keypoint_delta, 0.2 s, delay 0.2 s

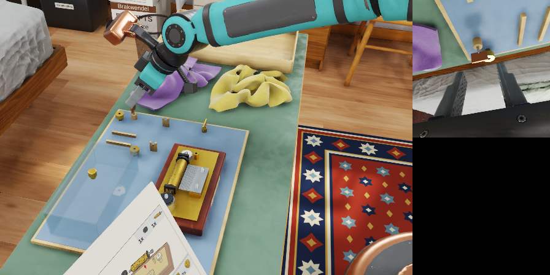R -155 581 834, -56 81 14, -24 0 -97, 41. Camera 662, 1 65 76, 100 -2 0

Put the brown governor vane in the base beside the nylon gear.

R496513501499500499501500498
